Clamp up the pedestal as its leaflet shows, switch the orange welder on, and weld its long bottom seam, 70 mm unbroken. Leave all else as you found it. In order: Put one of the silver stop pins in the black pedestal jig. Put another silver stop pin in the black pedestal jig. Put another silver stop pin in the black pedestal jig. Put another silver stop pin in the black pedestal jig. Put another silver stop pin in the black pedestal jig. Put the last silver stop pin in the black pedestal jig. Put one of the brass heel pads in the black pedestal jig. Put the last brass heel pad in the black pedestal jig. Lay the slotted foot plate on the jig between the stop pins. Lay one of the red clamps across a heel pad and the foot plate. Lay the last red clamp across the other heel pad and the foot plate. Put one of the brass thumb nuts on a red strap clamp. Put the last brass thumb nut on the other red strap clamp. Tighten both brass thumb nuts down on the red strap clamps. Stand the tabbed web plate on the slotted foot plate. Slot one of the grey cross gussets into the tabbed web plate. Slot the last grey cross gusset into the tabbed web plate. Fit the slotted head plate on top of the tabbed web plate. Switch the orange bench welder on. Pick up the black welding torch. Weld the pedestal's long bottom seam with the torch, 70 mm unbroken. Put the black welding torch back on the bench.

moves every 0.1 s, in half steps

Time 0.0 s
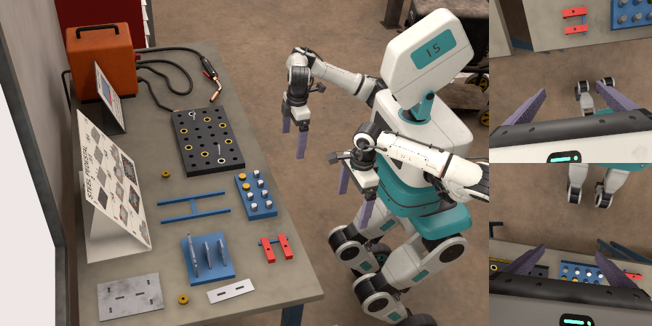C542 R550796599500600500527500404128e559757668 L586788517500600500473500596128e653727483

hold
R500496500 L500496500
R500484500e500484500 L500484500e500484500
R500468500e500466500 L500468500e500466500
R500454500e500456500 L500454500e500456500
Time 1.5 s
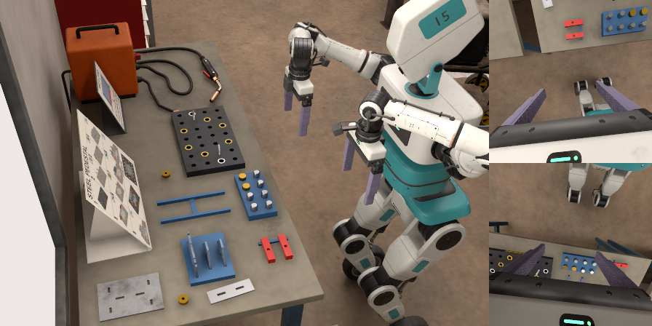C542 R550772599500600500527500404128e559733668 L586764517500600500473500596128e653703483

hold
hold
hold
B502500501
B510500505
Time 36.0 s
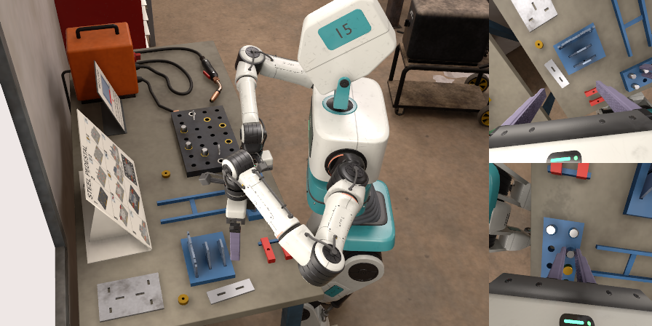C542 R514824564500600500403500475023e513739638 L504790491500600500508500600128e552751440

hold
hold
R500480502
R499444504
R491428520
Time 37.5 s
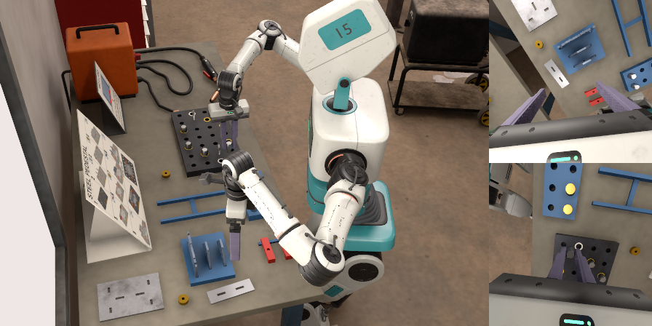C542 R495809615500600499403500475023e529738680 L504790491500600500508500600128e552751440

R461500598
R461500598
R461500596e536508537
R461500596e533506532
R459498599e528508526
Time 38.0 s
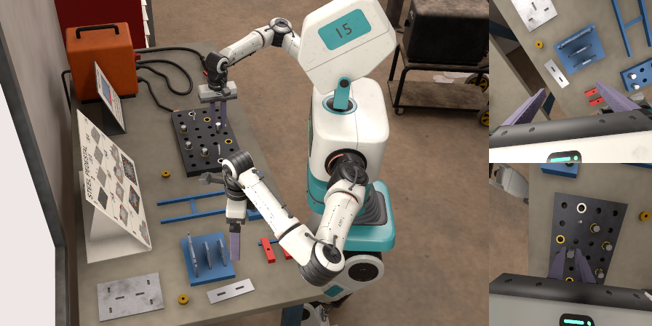C542 R485810643500600499403500475023e540742692 L504790491500600500508500600128e552751440

R459500599e523510521
R459500599e518508516
R463502592
R467504583
R475516564
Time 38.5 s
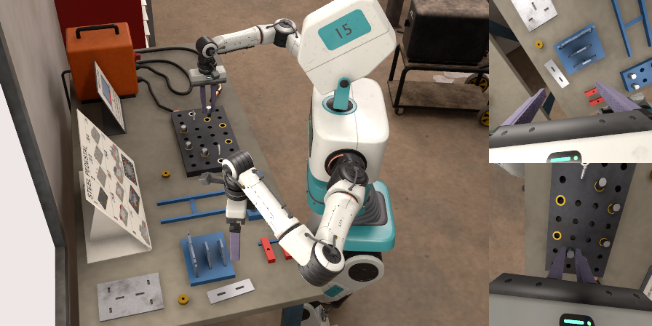C542 R476811668500600499403500475023e545745696 L504790491500600500508500600128e552751440

R484534541
R491536520
R497518507
hold
hold
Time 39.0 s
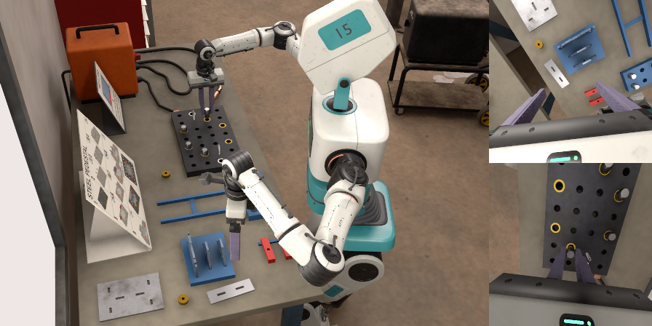C542 R474816672500600500403500475023e545747697 L504790491500600500508500600128e552751440

hold
hold
R500498498
hold
R500498498
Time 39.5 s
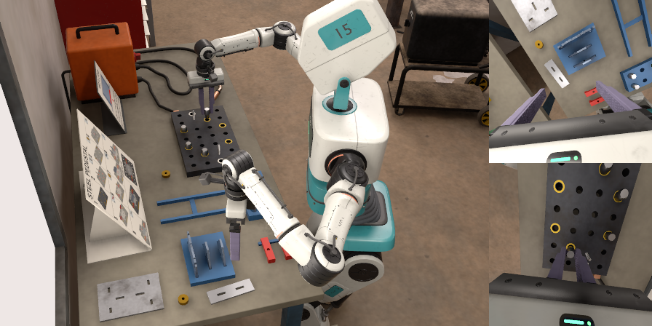C542 R474816672500600500403500475023e545747697 L504790491500600500508500600128e552751440

hold
hold
R500508500
R500518500
R500522500
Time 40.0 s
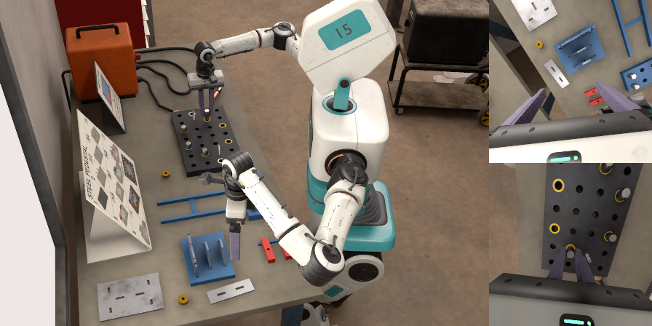C542 R474819671500600500403500475023e545748697 L504790491500600500508500600128e552751440

R500520500
R500522500
R500524500
R502516500
hold
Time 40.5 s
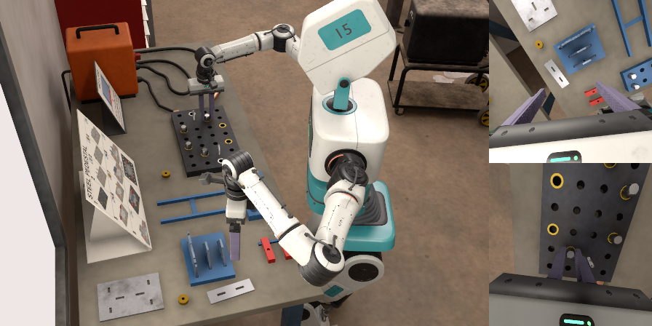C542 R474824671500600500403500475023e544750697 L504790491500600500508500600128e552751440

R500500500
hold
R500500500500500500517
hold
hold
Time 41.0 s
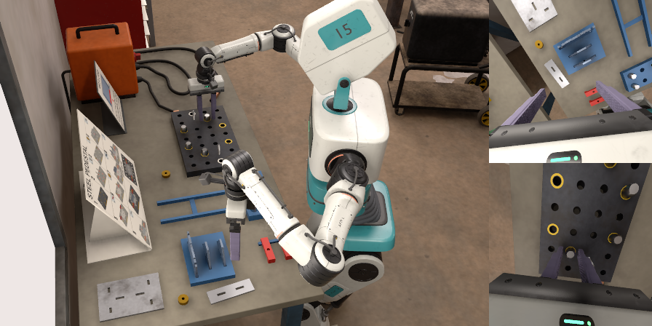C542 R474824671500600500403500475040e544750697 L504790491500600500508500600128e552751440

hold
R500494500
R502462498
R505432489
R517434463e501468496
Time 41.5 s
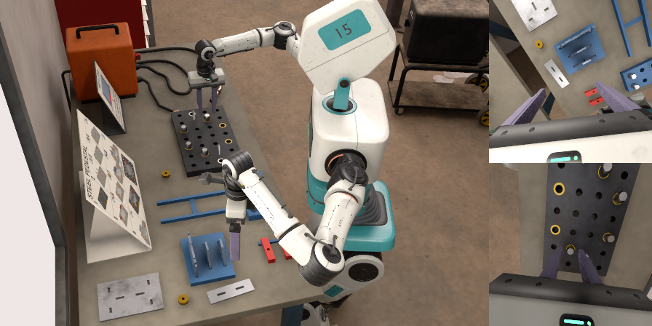C542 R475814669500600500403499476040e545747697 L504790491500600500508500600128e552751440

R532456437
R543478417
R547492406
R549498402
R549500402
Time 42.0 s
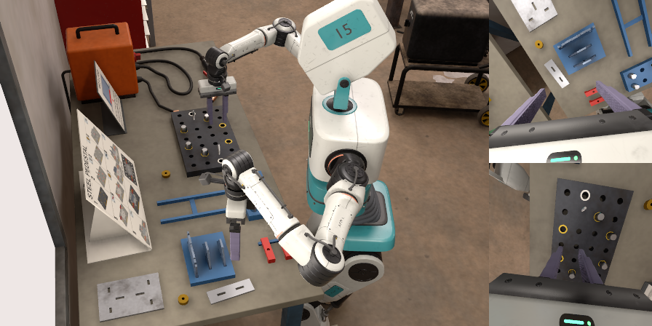C542 R486810645499600500403500475040e544743695 L504790491500600500508500600128e552751440

R549500402
R549500404e472482472
R549502404e467480464
R549500404e461482455
R549500402
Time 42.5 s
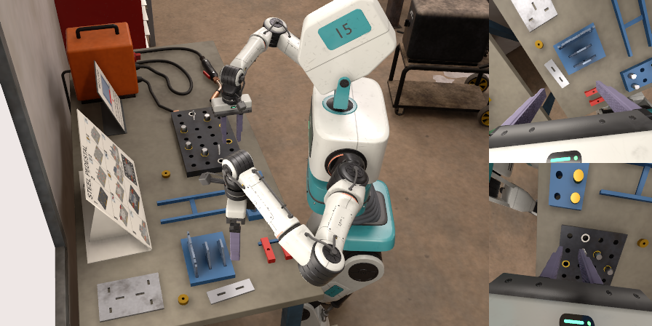C542 R499810618500600501403500476040e534738686 L504790491500600500508500600128e552751440

R547500402
R549500404
R549500404
R549500402e463480420
R549500402
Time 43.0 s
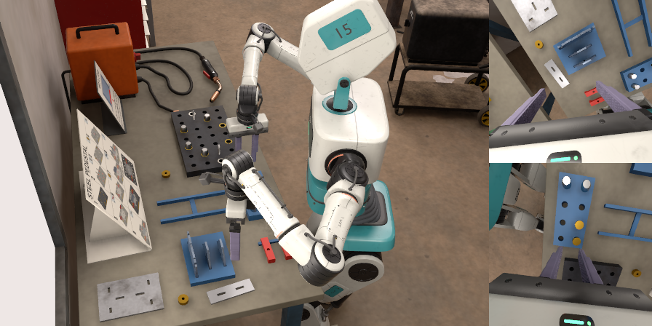C542 R512810591500600501403500475040e522734667 L504790491500600500508500600128e552751440

R549500404
R547500404
R547500402
R549502404
R544508413
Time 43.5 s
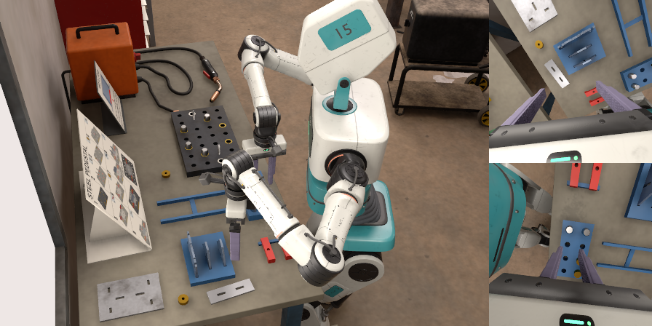C542 R525810564500600501403500475040e516731640 L504790491500600500508500600128e551751440

R536520426
R524542452e497512448
R511558478
R503556493
R502544498
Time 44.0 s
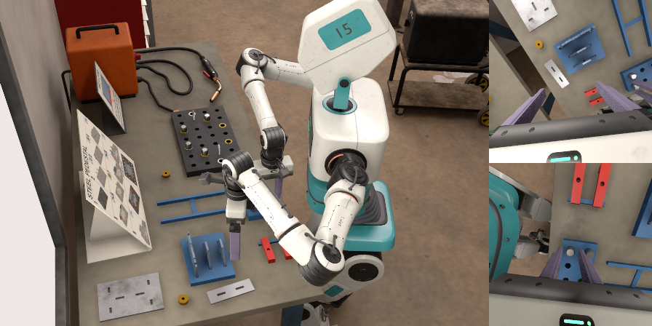C542 R529822555500600500403500476040e514735626 L504790491500600500508500600128e552751440

R500522500
hold
R500500502
hold
hold
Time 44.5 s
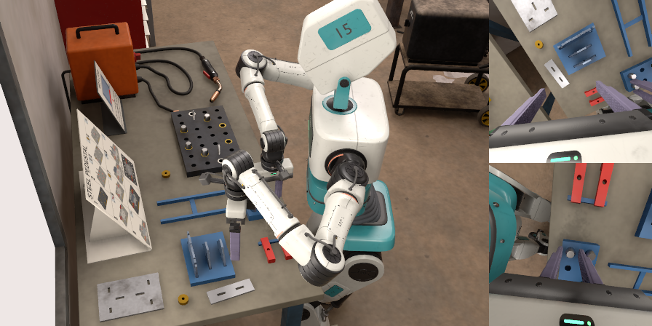C542 R529824555500600500403500475040e514737626 L504790491500600500508500600128e552751440

hold
R500500500500500500470
hold
hold
hold
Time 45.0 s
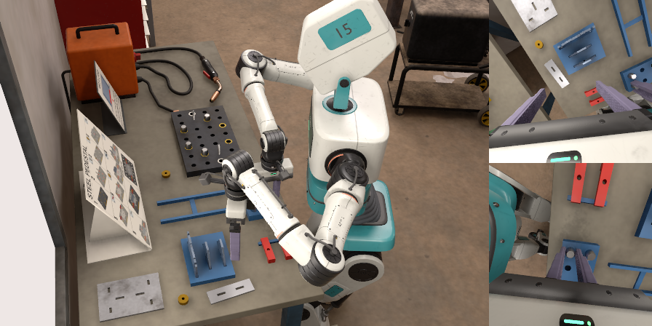C542 R529824555500600500403500475023e514737626 L504790491500600500508500600128e552751440

hold
hold
R498482502
R497448505
R489436524
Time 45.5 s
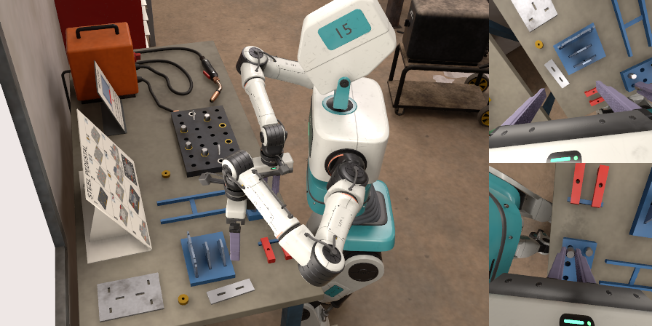C542 R529817556500600500403500475023e514734628 L504790491500600500508500600128e552751440

R477452554
R468474573
R462490586
R460498590
R461500592
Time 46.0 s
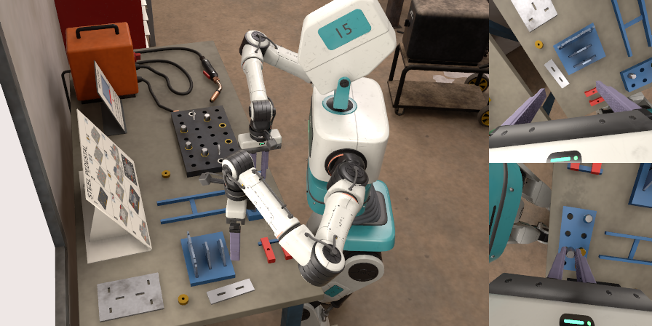C542 R520812578500600499403500475023e517733651 L504790491500600500508500600128e552751440

R461500592e527502589
R460500590
R460500590
R460500590
R461500592
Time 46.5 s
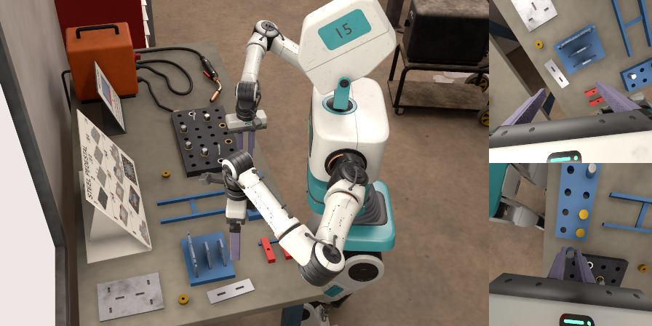C542 R509812604500600499403500475023e526736675 L504790491500600500508500600128e552751440

R460500590
R460500590
R458498591
R462500588e542508542
R465502582
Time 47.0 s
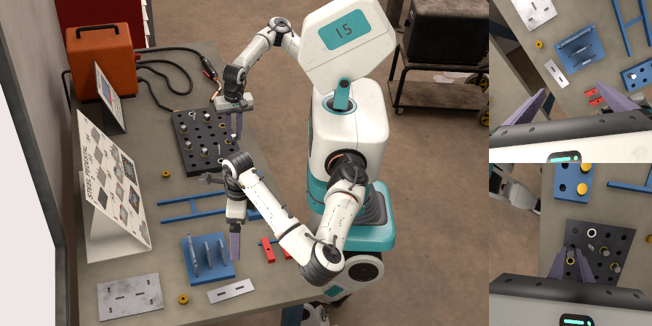C542 R499812629500600499403500475023e539740691 L504790491500600500508500600128e552751440

R469510567
R478524547
R488524528
hold
hold
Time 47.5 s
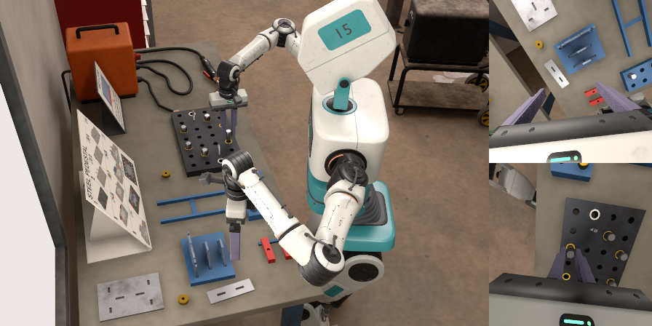C542 R495816638500600500403500475023e544744696 L504790491500600500508500600128e552751440

hold
hold
R500508502
R500518502
R500522502
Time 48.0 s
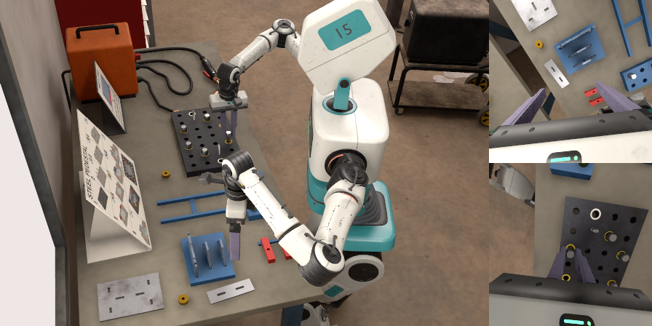C542 R495819638500600500403500475023e544745696 L504790491500600500508500600128e552751440

R500520500
R500522500
R500522500
R500514500
hold
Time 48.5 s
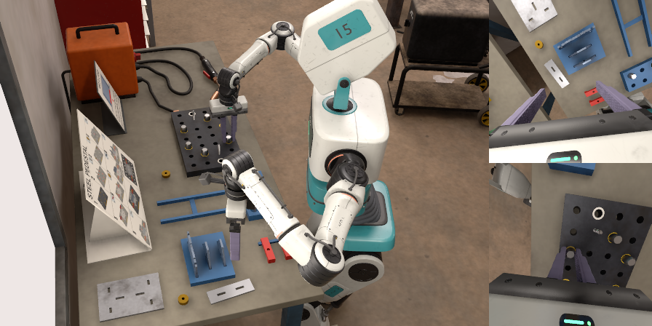C542 R495824638500600500403500475023e543747696 L504790491500600500508500600128e552751440

R500502500
hold
R500502500500500500517
hold
hold
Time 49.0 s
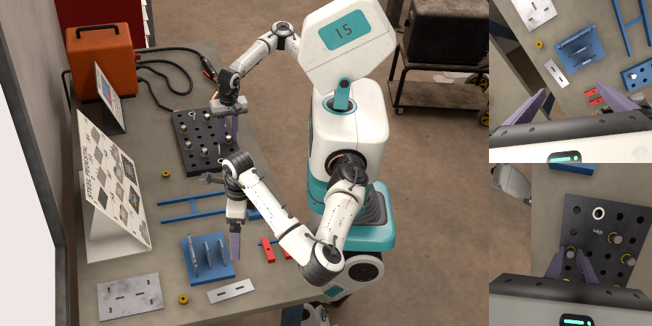C542 R495824638500600500403500475040e543747696 L504790491500600500508500600128e552751440

hold
R502496498
R506476483
R509456462
R517466435e469470468
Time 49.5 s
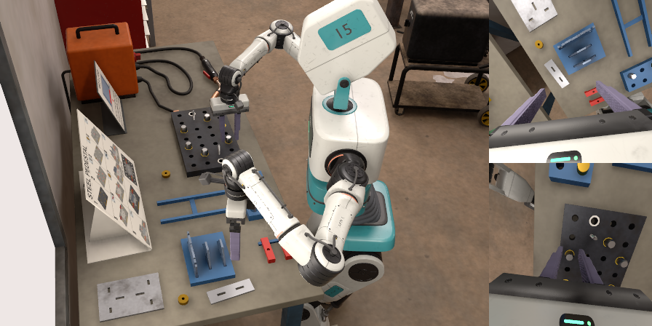C542 R497818632500600500403500476040e542745694 L504790491500600500508500600128e552751440

R524486416
R527498405
R527500403
R527500403
R527500403
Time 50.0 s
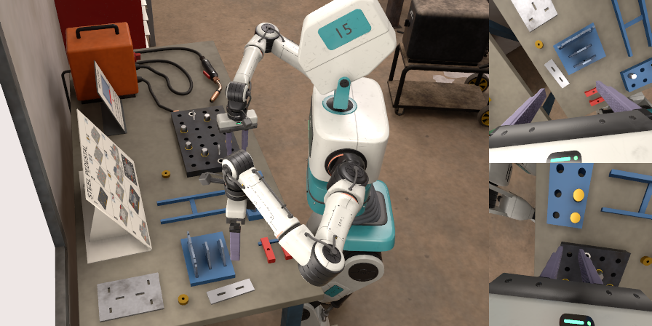C542 R504817606500600501403500475040e528740679 L504790491500600500508500600128e552751440

R527500403e457484421
R527500403e460488415
R527500403e464496414
R527500403e470498413
R527500403e477494408
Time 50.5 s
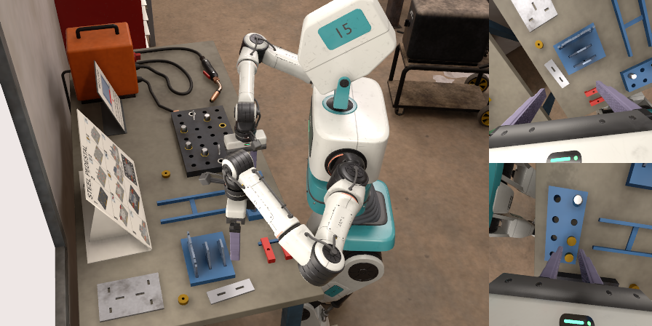C542 R510817579500600501403500475040e516738655 L504790491500600500508500600128e552751440

R529500403
R527500403
R525502406
R521510420
R518520441
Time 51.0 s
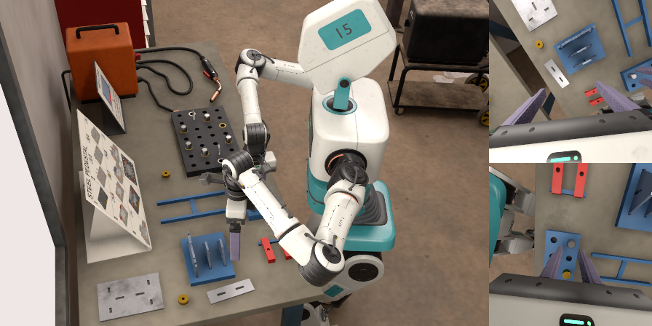C542 R517819555500600501403500475040e513738630 L504790491500600500508500600128e552751440

R510530468
R503532492
R498520500
R498508500
R500502500500500500500
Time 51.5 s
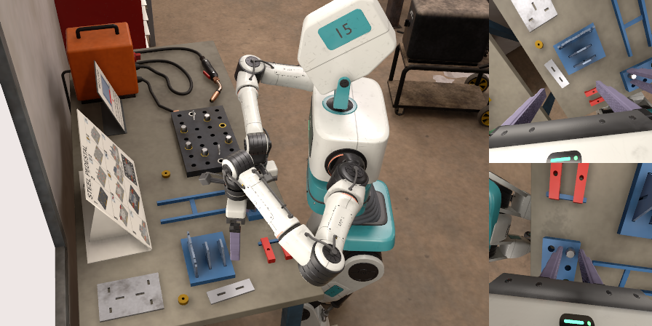C542 R517824552500600500403500475040e513741626 L504790491500600500508500600128e552751440

hold
hold
hold
hold
R500500502
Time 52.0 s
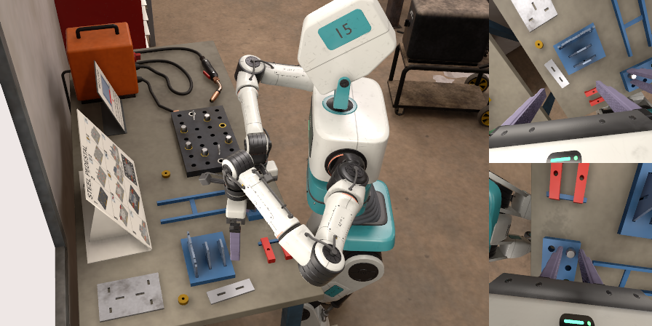C542 R518824552500600500403500475040e513741626 L504790491500600500508500600128e552751440

hold
hold
hold
R498500500500500500470
hold
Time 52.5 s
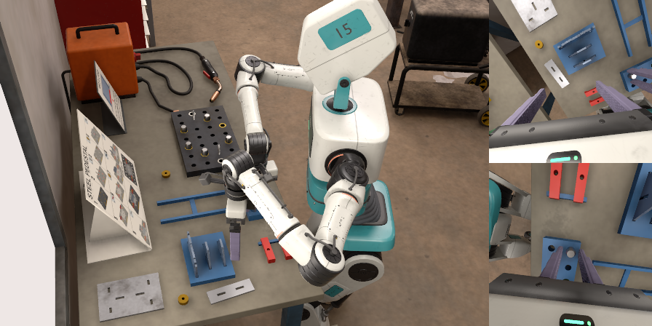C542 R517824553500600500403500475040e513741626 L504790491500600500508500600128e552751440

R500500500
hold
hold
hold
R500480500
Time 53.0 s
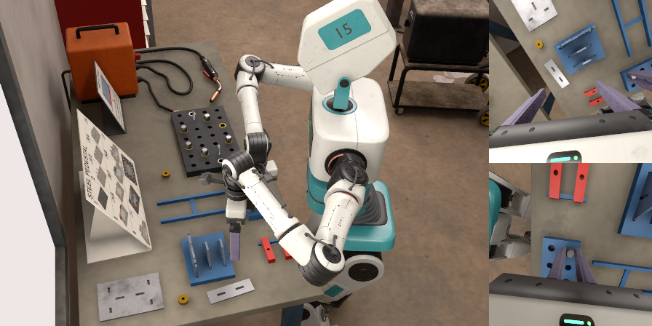C542 R517824553500600500403500475023e513741626 L504790491500600500508500600128e552751440

R500444502
R495428521
R485440551
R478464576
R475484592
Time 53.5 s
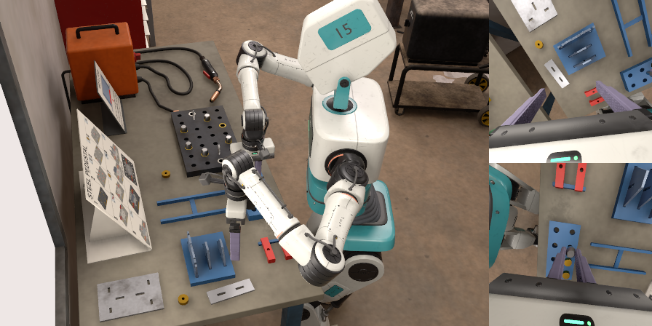C542 R514810565500600499403500475023e514735638 L504790491500600500508500600128e552751440

R472496601
R472500603e520500596
R472500601e525502593
R472500601e531506591
R472500603e537510588
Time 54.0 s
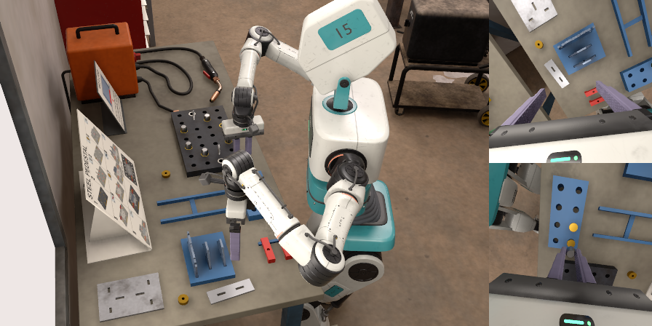C542 R507810594500600499403500475023e521736665 L504790491500600500508500600128e552751440

R470498601e540514583
R472500601e545512578
R472500601
R472500601
R472500603
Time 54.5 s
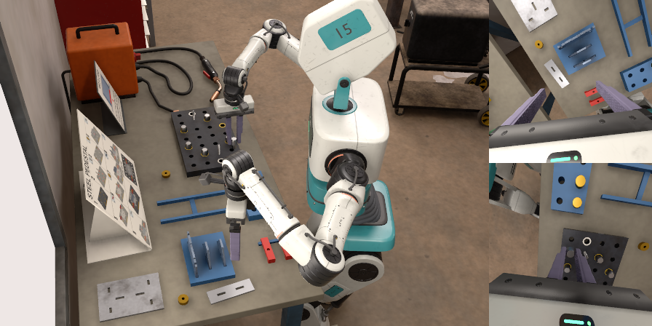C542 R500810622500600499403500475023e534740686 L504790491500600500508500600128e552751440

R470500601
R472498601
R472500601e545506536
R472500601
R471500597
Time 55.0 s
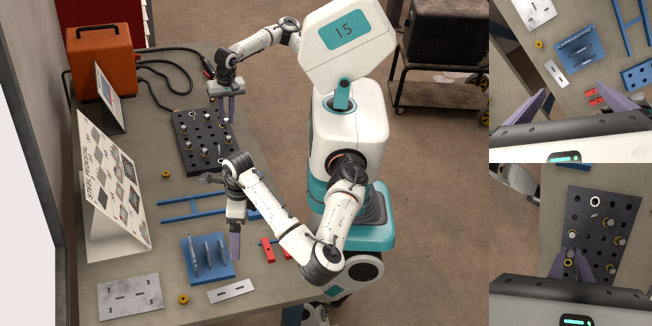C542 R492810650500600499403500475023e548744698 L504790491500600500508500600128e552751440

R476506586
R481518565
R489536540
R495536519
R497516507
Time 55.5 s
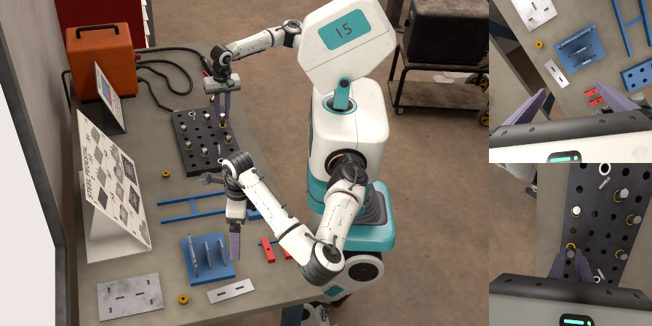C542 R489816663500600500403500475023e553748702 L504790491500600500508500600128e552751440

hold
hold
R500500500
hold
R500508500
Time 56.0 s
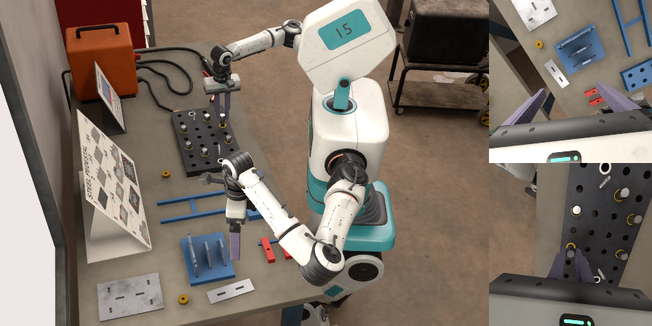C542 R489817663500600500403500475023e553748702 L504790491500600500508500600128e552751440

R500516500
R500520500
R500520500
R500522500
R500524500
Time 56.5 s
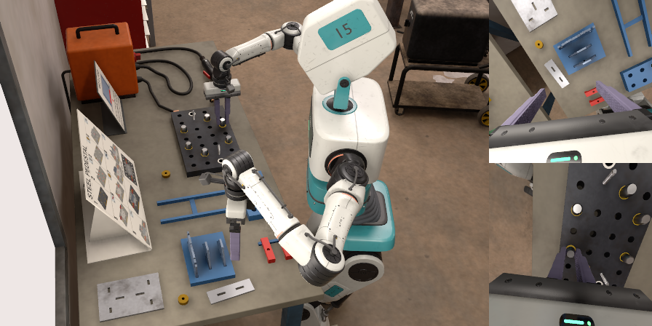C542 R489823663500600500403500475023e553750702 L504790491500600500508500600128e552751440

R500514500
R500504500
hold
hold
R500502500500500500517
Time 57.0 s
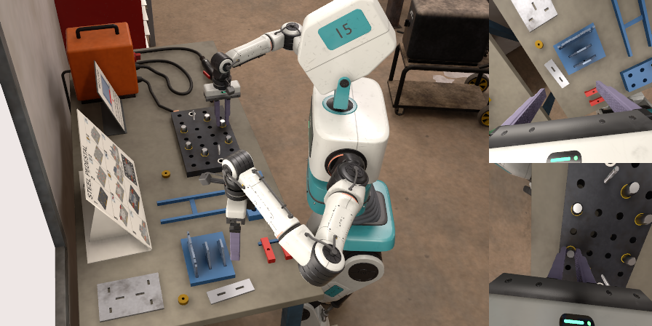C542 R489824663500600500403500475023e553751702 L504790491500600500508500600128e552751440

hold
hold
hold
hold
hold
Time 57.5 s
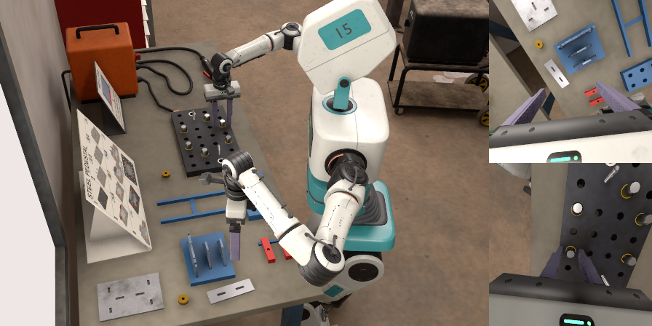C542 R489824663500600500403500475040e553751702 L504790491500600500508500600128e552751440

R503486492
R507464475
R513460450e486478490
R521476422e473480482
R526492410e464484475
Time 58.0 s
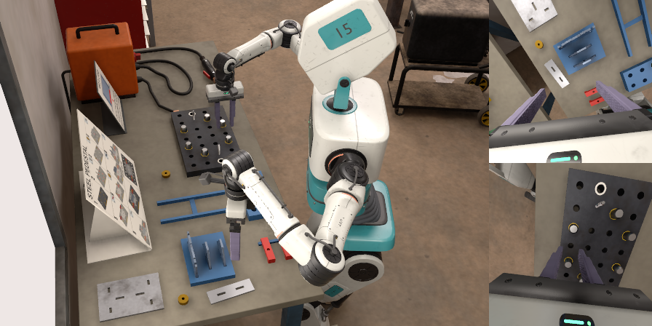C542 R492817650500600500403500475040e550747700 L504790491500600500508500600128e552751440

R527500405
R527500405
R527500405
R527500403
R527500403
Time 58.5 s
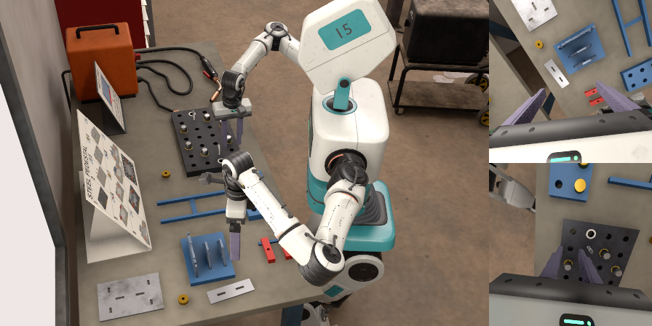C542 R499817623500600501403500476040e537744690 L504790491500600500508500600128e552751440

R527500405e449486441
R527500405e450486434
R527500405e454488434
R527500405e455492424
R522506414e462496429
